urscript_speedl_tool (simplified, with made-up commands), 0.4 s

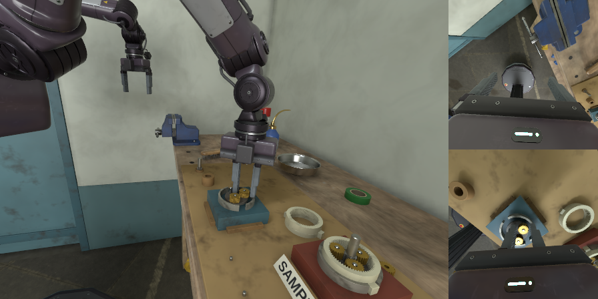R 59 222 399, 0 100 0, 95 0 -32, 29. L -363 51 879, 0 100 0, 94 0 -33, 110. Base. Camera 291, 2 31 95, 100 -6 0

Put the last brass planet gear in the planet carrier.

right: speedl(in_tool([-0.001, -0.001, -0.014, 0.00, 0.00, 0.00]), a=5)
right: rq_move(192)
left: speedl(in_tool([0.000, 0.000, 0.000, 0.00, 0.00, 0.00]), a=5)
left: rq_move(0)
set_base([0.000, 0.000, 0.000])
